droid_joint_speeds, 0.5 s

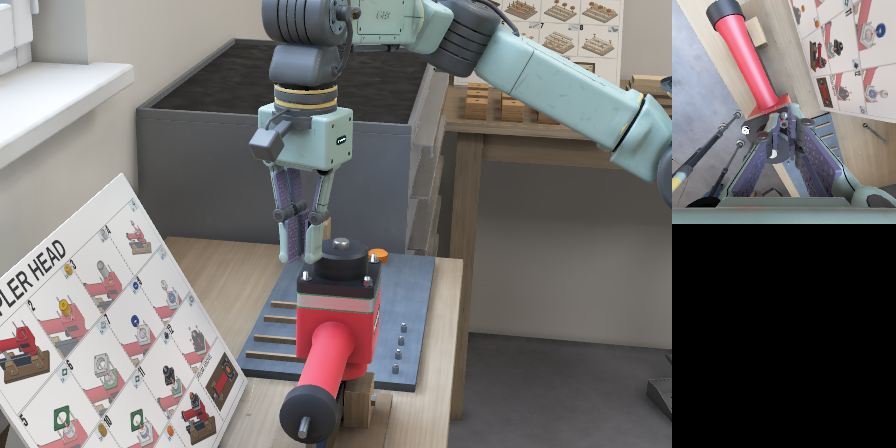R joints 24 115 -85 80 -66 99 5, 749 183 224, -1 0 -100, 80 -60 0, 9. Torso joints 601. Base. Camera 843 1219 628, -11 -93 -34, -99 11 3

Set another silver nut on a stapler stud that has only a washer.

[0.01, -0.02, -0.01, 0.03, -0.02, -0.02, 0.01, 1.00, 0.000, 0.000, 0.000, 0.000]
